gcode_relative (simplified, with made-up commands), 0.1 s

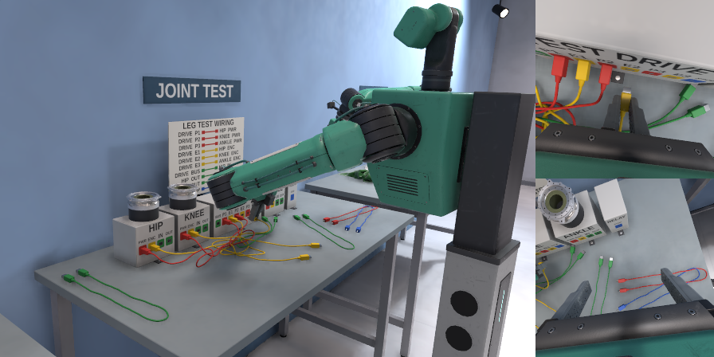R 552 -258 293, 37 1 -93, 0 -100 -1, 110. L 632 85 55, 36 6 -93, 14 -99 -1, 14. Camera -418 1121 537, 67 -71 -22, -72 -70 4

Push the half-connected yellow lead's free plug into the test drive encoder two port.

T2 G91 G1 X5.2 Y1.2 Z1.9 A0.0 B0.0 C0.0 S0.0
